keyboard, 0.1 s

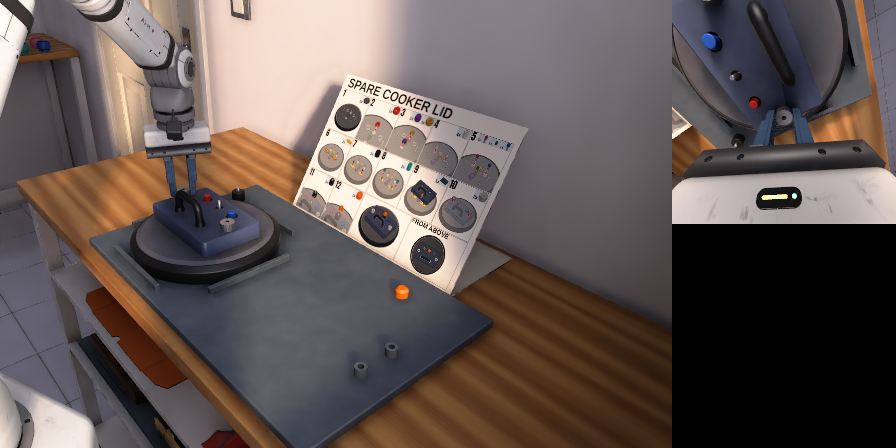R -272 458 950, 0 100 0, -95 0 -33, 24. Base. Camera 557, 1 48 87, 100 -3 0

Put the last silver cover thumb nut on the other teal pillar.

> e2 z15
